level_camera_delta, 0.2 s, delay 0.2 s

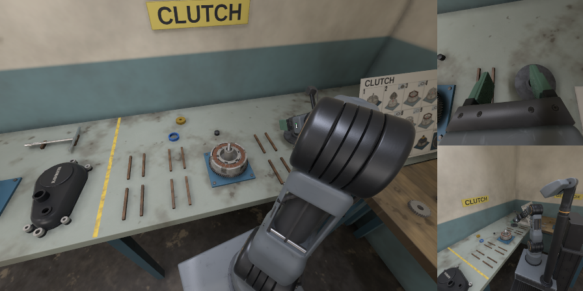R 271 430 539, -27 60 75, 94 -1 35, 68. Base. Head -23 46. Camera 521, 0 72 70, 100 0 0

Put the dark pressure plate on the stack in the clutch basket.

R547528521501518501500 B500500500
